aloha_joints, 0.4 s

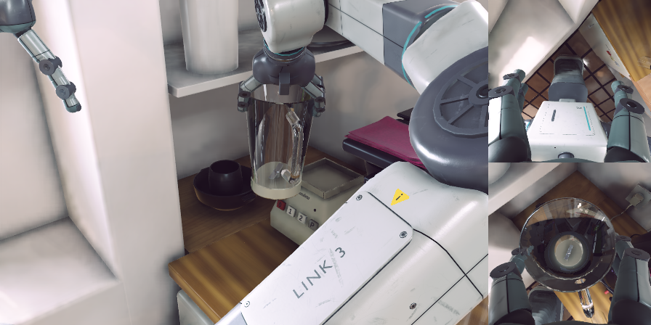R joints -17 133 32 88 -61 56 -73, 649 -319 327, 62 7 -78, 11 -99 -1, 109, tips 0 -65 147, 12 64 149, -12 58 148. L joints 142 17 -96 73 -49 109 -29, 415 2 412, 0 0 -100, 0 -100 0, 126, tips 0 75 145, 12 -74 147, -12 -74 147. Torso joints 265. Camera -118 -376 611, 88 14 -46, 14 -99 -3
[2.479, 0.296, -1.679, 1.283, -0.855, 1.900, -0.504, 1.00, 0.000, 0.075, 0.145, 0.012, -0.074, 0.147, -0.012, -0.074, 0.147, -0.290, 2.315, 0.564, 1.539, -1.073, 0.971, -1.282, 0.87, 0.000, -0.065, 0.147, 0.012, 0.064, 0.149, -0.012, 0.058, 0.148, 0.265]

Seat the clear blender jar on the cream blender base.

[2.477, 0.297, -1.680, 1.287, -0.855, 1.898, -0.502, 1.00, 0.000, 0.075, 0.145, 0.012, -0.074, 0.147, -0.012, -0.074, 0.147, -0.484, 2.434, 0.610, 1.215, -1.077, 1.005, -1.249, 0.75, 0.000, -0.028, 0.148, 0.012, 0.037, 0.152, -0.012, 0.024, 0.147, 0.267]
